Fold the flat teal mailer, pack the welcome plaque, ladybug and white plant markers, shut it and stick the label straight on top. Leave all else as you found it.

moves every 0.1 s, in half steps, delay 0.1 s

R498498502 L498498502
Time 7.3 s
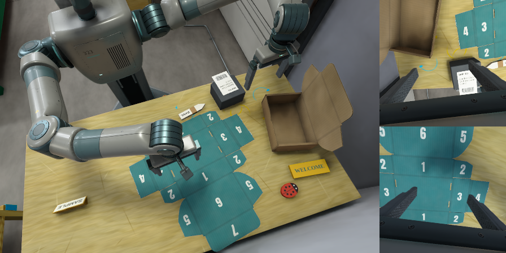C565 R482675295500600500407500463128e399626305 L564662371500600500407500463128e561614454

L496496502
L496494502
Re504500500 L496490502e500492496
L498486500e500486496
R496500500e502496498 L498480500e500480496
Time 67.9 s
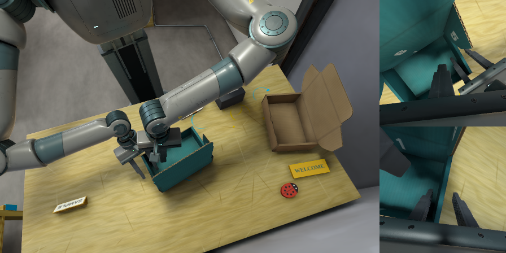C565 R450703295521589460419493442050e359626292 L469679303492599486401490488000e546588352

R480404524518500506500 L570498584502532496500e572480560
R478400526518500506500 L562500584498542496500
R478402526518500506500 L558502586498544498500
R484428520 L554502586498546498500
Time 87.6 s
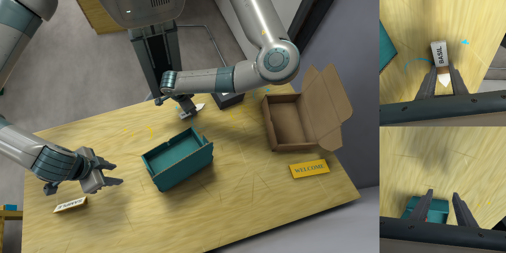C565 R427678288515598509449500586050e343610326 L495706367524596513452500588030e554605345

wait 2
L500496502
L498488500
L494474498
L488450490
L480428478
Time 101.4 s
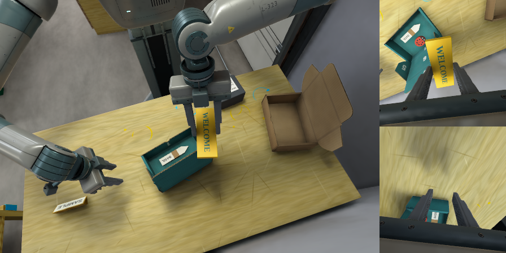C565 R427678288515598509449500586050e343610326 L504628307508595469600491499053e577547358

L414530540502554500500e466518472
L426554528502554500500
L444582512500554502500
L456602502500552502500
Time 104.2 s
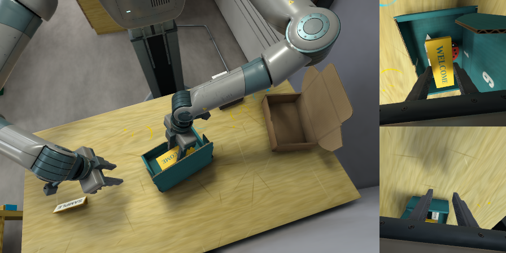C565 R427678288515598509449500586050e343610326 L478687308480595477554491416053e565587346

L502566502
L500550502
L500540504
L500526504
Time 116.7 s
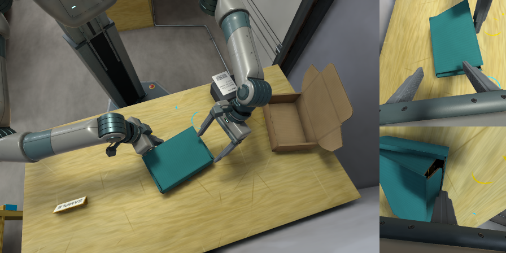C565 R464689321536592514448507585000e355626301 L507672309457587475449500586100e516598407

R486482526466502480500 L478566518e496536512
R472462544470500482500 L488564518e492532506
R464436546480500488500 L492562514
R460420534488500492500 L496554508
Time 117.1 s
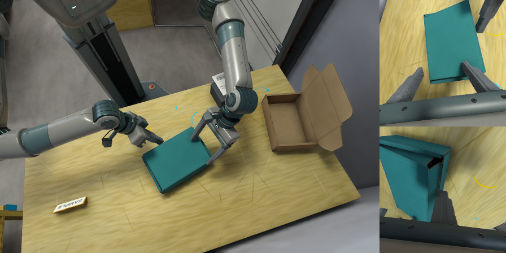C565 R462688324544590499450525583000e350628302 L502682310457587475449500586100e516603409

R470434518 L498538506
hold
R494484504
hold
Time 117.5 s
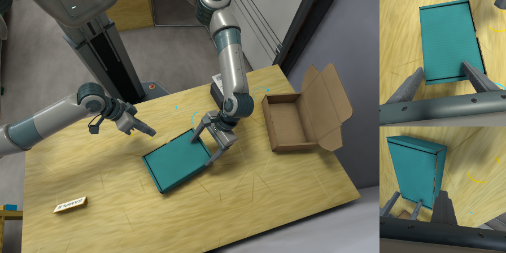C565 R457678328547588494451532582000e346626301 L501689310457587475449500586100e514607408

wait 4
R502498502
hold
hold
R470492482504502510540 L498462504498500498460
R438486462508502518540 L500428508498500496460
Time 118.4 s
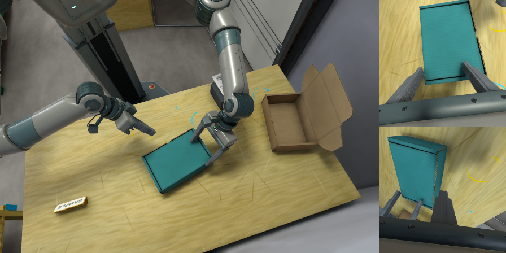C565 R457678328547588495451531582000e346625301 L501689310457587475449499586100e514607408

R418480446512504524540e452436478 L510420532494498492460
R412480443512502526523 L522440564492498484477
R414480444512502526500 L529470596490498480500e593454613
R410480441512502528500 L533486620488498474500
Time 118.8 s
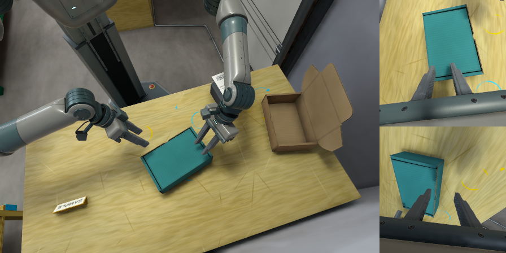C565 R447676320538593499450522584060e340617298 L502680314461588473448503585036e523600415

R404478435514504530500 L535496634486498470500
R400476433514504532500 L533500642484500468500
R410480441512504528500 L531500644484500468500
R440486462 L529500646484500470500e553464638
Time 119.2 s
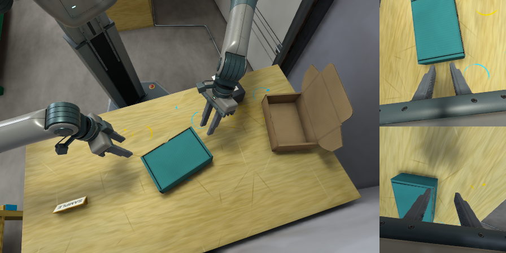C565 R432673311523597505449508586060e332609297 L509678332476591466449518584036e538592437

R470492482504502510500 L529498646484500470500
L527498646486498472500
L525498646486498472500
L521498646486498472500
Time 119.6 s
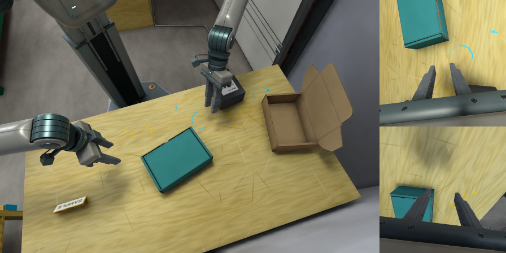C565 R424671306516598509449500586060e329606297 L514678355492590457453534581036e546587459

L521498646486498472500
L519496644486498472500
L521496644486498470500
L521496644486498470500
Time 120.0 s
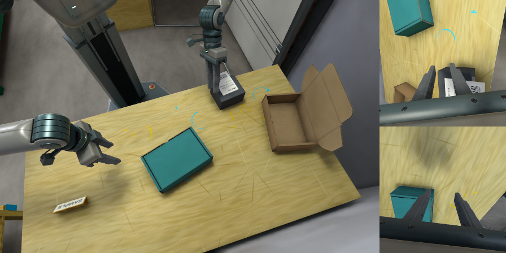C565 R425671306515598509450500586060e329606297 L518678378506587450458547577036e548590484

L521496644486498470500
L521498646486498472500
L517496626488500476500
L510498584492500484500
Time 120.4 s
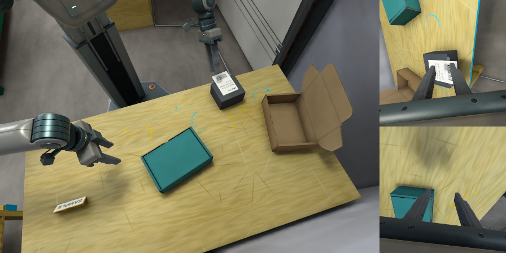C565 R425671306515598509450500586060e329606297 L522678400520580444466559573036e544594510

L504496540
L500498512498500496500
Le502494494
hold
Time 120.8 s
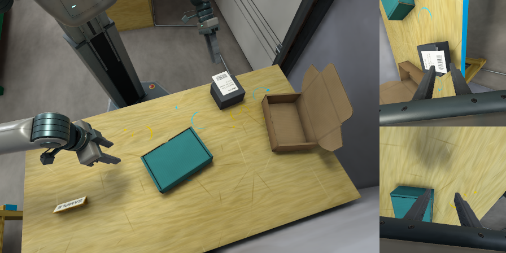C565 R425671306515598509450500586060e329606297 L523678411525577441470564570036e539594522

hold
hold
hold
hold
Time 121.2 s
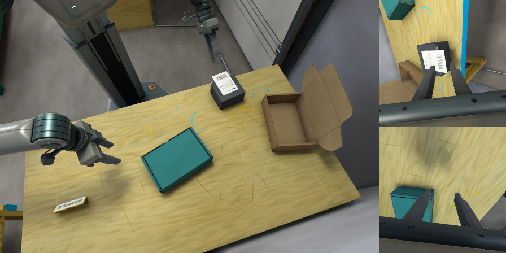C565 R425671306515598509450500586060e329606297 L523678411526576441470564570036e540593521

hold
R498500500 L500500500
R496500500 L498500500
L498500500
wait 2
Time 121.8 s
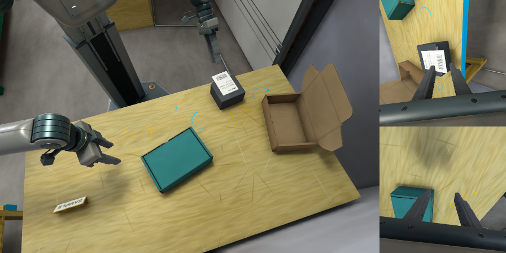C565 R424671306515598509450500586060e329606297 L523678411526576441470564570036e540593521

L506518486
L512538470
L518554458
L520558452
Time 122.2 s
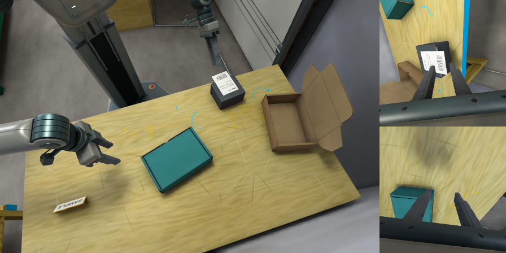C565 R424671306515598509450500586060e329606297 L524681408525576441470564570036e540594519

L518546456
L516528462
L510492474
L506466484
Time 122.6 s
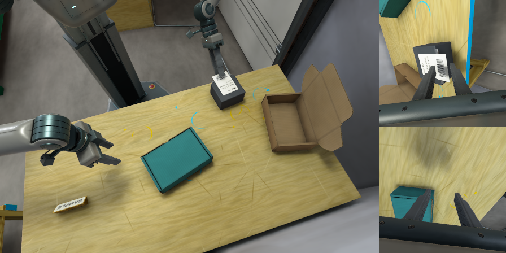C565 R424671305515598509450500586060e329606297 L528689401525577441470564570036e542599511

L502462492
L502472496
L500488498
hold
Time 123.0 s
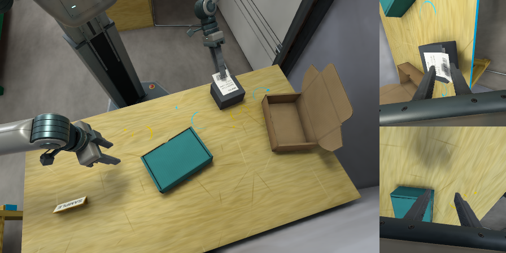C565 R424671305515598509450500586060e329606297 L528684399526577441470564571036e543597510

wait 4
L498498502
hold
hold
L498498502500500500464
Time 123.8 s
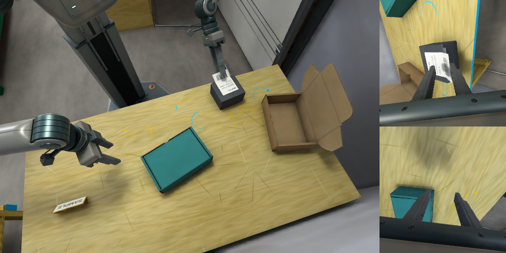C565 R424671305515598509450500586060e329606297 L528684399526576441470564570036e543597510

hold
hold
hold
L500488500
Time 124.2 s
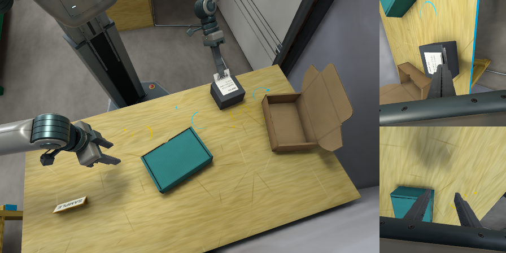C565 R424671306515598509450500586060e329606297 L528684400525577441470564571000e543597510

L500474498
L500450496
L498424492
L490404478e512452484
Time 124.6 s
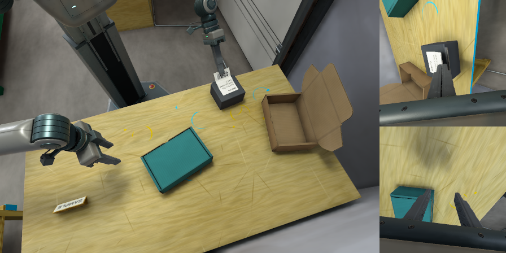C565 R424671305515598509450500586060e329606297 L528681399525577441470564570000e543595510

L476394454500498500500e520450446
L458408426
L443436398502496500500
L431466382502494500500
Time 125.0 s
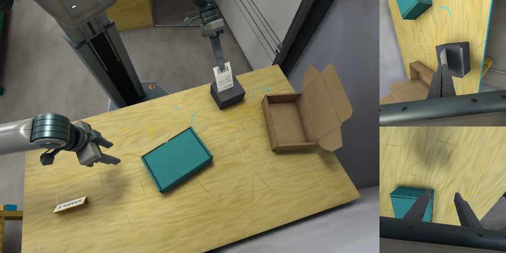C565 R424671306515598508450500586060e329606297 L526666393526576441469564570000e545588505

L425486372502494500500
L423494370502494500500e499518308
L423498370500494500500e485516310
L425498370500494500500
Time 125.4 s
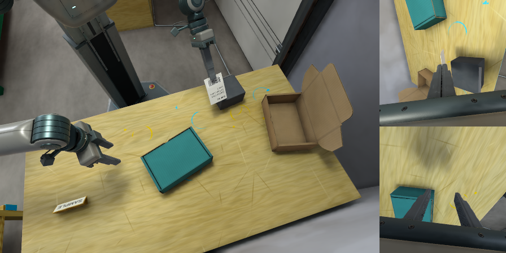C565 R424672305515598509450500586060e329606297 L515662374527577443467563570000e548590477

L427500368
L427502366498496500500
L429502366498496500500
L429502366498494500500e437516352
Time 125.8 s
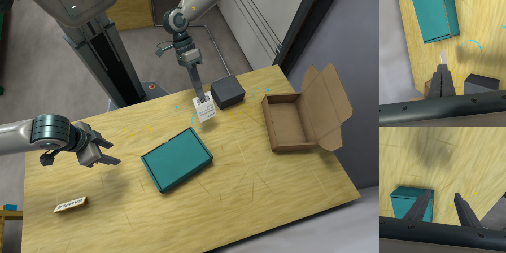C565 R424671305515598509450500586060e329606297 L503662353529578444465563569000e543593449

L431502368e429512358
L431500368498494500500e423512366
L431500368e417512374
L431500368498496500500e411512379
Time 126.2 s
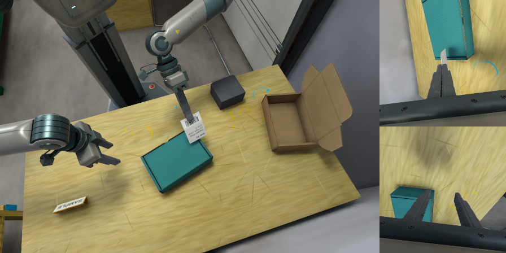C565 R424672305515598509450500586060e329606297 L492663331531577445463563568000e532595426

L431500368496496498500e405512385
L443498390e417510408
L462498430
L482498468498498500500
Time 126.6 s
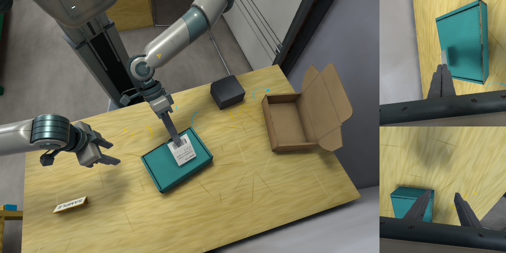C565 R424672305515598509450500586060e329606297 L481663310532577445462564567000e517597408

L496498494
hold
hold
hold
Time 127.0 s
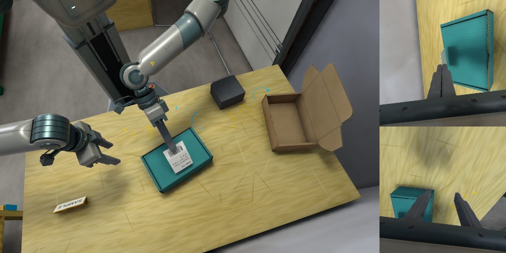C565 R424671305515598509450500586060e329606297 L479663306533577445461564566000e514597405

hold
hold
L502498504
hold
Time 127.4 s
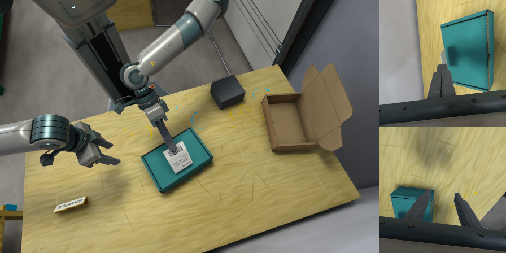C565 R424671305515598509450500586060e329606297 L479663306533577445461564566000e514597405

hold
hold
hold
L496520506500498500500
L490542510500494500500
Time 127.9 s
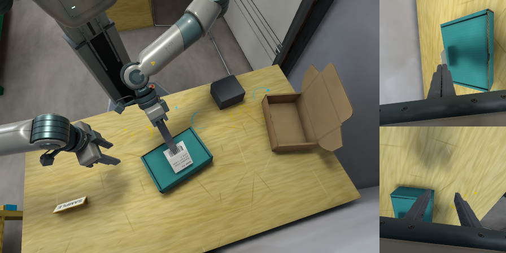C565 R424671305515598509450500586060e329606297 L479663306533577445461564566000e514597405

L482558522
L478560532
L476560538
L478562538
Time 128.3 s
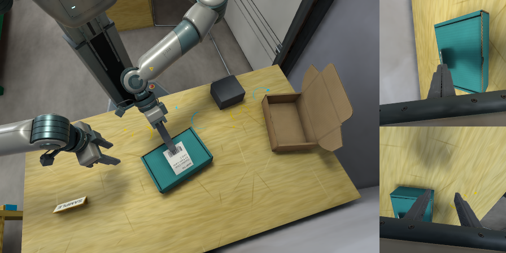C565 R424672305515598509450500586060e329606297 L477671308534577446459564565000e512602405

L482562532e490540506
L486560524
L490544516
hold
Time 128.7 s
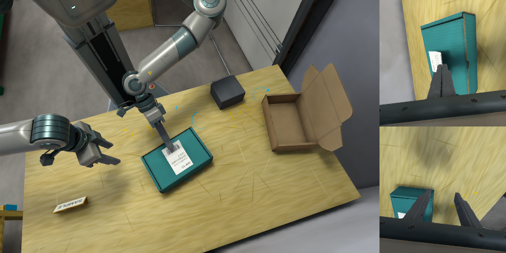C565 R424671305515598509450500586060e329606297 L474681313534577446460564565000e511609406

hold
hold
hold
L498498508500500500530
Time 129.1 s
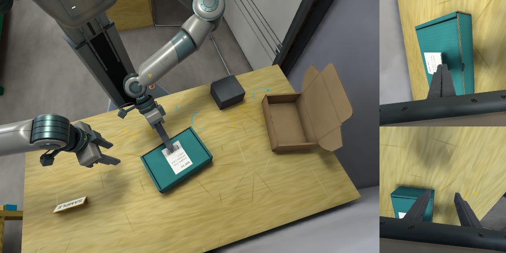C565 R424671305515598509450500586060e329606297 L473684314534576446460564565000e511611407

L494496514
L484494530
L476490542502500502500
L480482536512500508500
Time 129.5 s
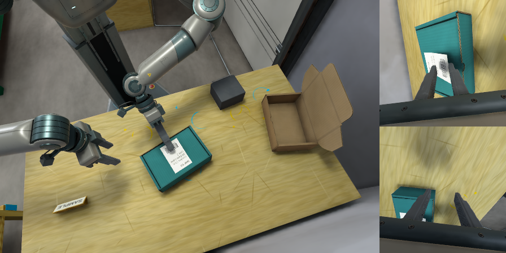C565 R424671305515598509450500586060e329606297 L472684316534577446460564565030e511611407

L492478516522500514500
L510488488532500520500
L522504466538500524500
L532518452540500526500
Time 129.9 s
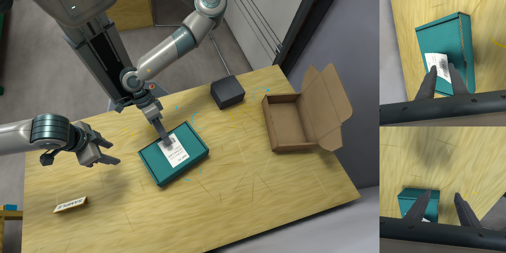C565 R424671305515598509450500586060e329606297 L470682319530583453456556571030e512609407

L532526448538500526500
L524534462526500518500
L512536480
L504514496504500504500
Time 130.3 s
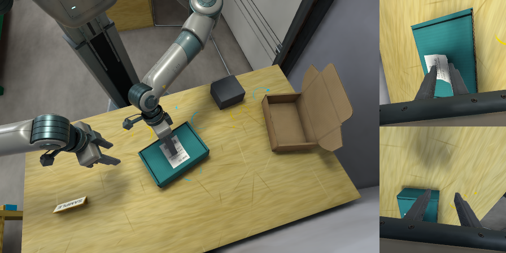C565 R424672305515598509450500586060e329606297 L475686311518594472450533580030e507606401

R500496504 L504484496
L520474472e486480482
L536482446
L534508446
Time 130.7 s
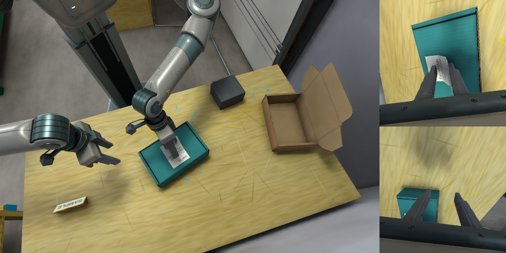C565 R424671305515598509450500586060e329606297 L477686309516595474450531581030e506606400

L524526466
L510510488
L508480496
L522474472
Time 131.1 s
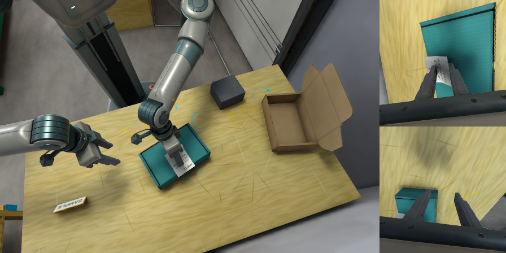C565 R424672305515598509450500586060e329605297 L481688302516595474450530581030e501606397

L536482446
L534508448
L522522466
L508492488
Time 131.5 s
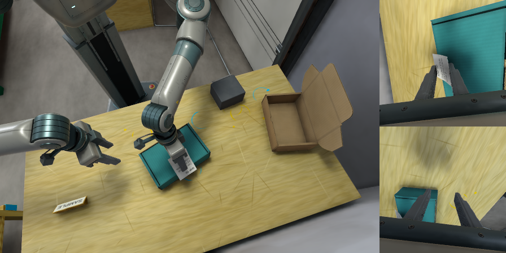C565 R424671305515598509450500586060e329605297 L485686296516595474450531581030e497605394

L504444504
L504402524e542446510
L508384544e562432522
L512380560
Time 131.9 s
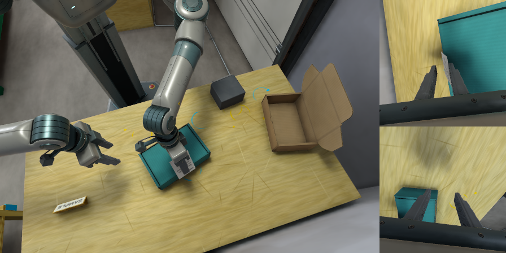C565 R424671305515598509450500586060e329605297 L486681295517595474450531581030e498602394

L512384564
L510414550
hold
hold
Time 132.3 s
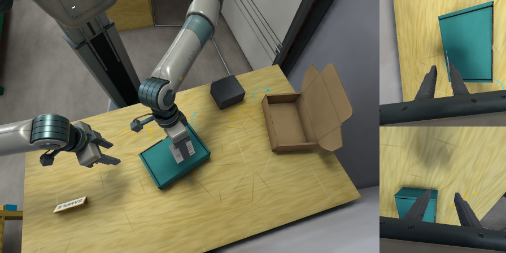C565 R424671305515598509450500586060e329606297 L488664303517595473450532580030e510592400

hold
hold
hold
R506498502500500500460 L498498504498500498470
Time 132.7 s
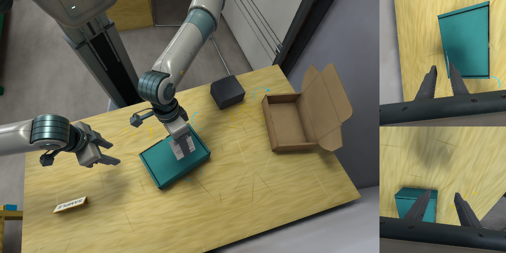C565 R424671305515598509450500586060e329606297 L488662304517595474450531581030e511591400

R532500488506498506460 L490512504488498492500
R562506472510496514460 L480526504476498484500
R588508459514494520481 L472540506466498478500
R602510455516494522500 L470544504460498474500
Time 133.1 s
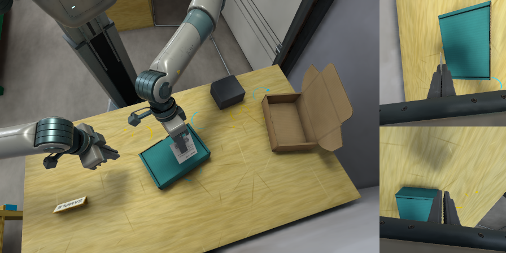C565 R428672303513599511449497586000e334607296 L487663305520593469450537579000e511592401

R604508453516494522500 L468544506458498474500
R604510455516494522500 L464544506460500474500
R604510463516494522500 L464554508464500478500e482564504
R608512475516494520500 L466566510472500482500e478566504
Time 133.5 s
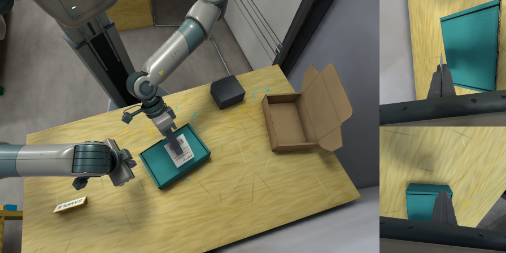C565 R444674295500598521447482583000e359610294 L483670305533581451456559568000e512600404

R610514497510496516500 L474564516482500490500
R612518521 L480554520490500494500
R610520543 L484542520
R606524555 L488538520
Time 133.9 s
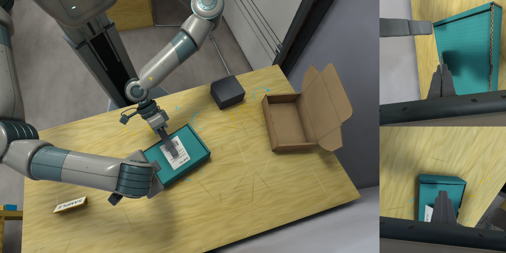C565 R461676293490595529448470580000e386609298 L478680306539571441461570560000e509609404

R592538561 L492526514
R578552558 L496516508
R552556544
R528550526
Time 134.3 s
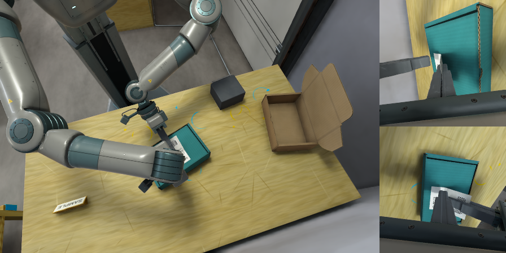C565 R476682301489595528448470580000e401611305 L477686309539570441462571559000e508613405

R510538512
R502526506500500498500
R500516504
hold
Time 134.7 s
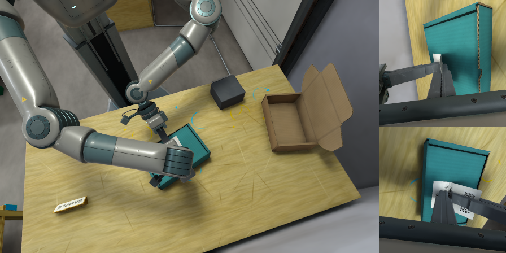C565 R480688304490595528448471580000e405614308 L477686308539571441462571559000e508613405

R498512504
hold
hold
hold
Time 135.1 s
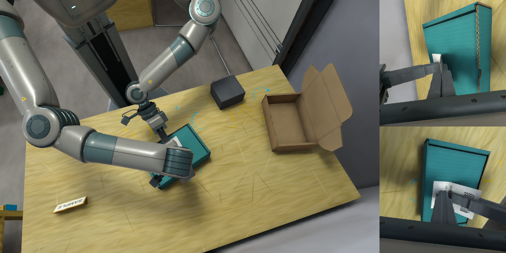C565 R480689304490595528448471580000e405614308 L477687308539571441462570560000e508613405

L490488514498500500513
L480486530
L466488550
L460492566e508506510
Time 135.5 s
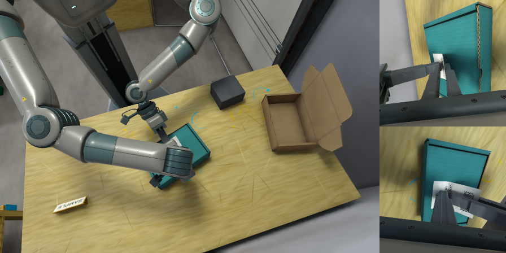C565 R480689304490595528448471580000e405614308 L476685310539571441462571559013e508613405

L456498570
L456496576
L467484590
L485468608
